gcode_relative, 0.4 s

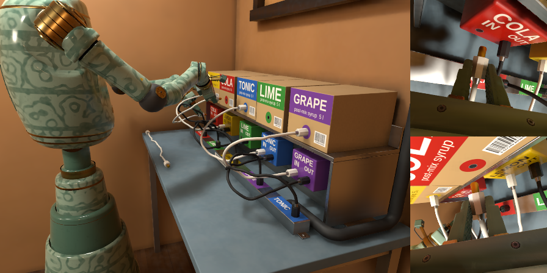R 594 97 1047, 54 57 -62, -2 -72 -69, 20. L 596 328 929, 53 -34 -78, 2 -91 42, 20. Base. Camera 152 -1134 1253, 29 91 -28, 95 -31 -1

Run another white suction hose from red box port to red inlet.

T1 G91 G1 X7.9 Y8.9 Z-9.3 A0.4 B-0.2 C1.0 S0.0
T2 G91 G1 X6.4 Y-6.4 Z-21.9 A-0.2 B-0.5 C-0.7 S0.0
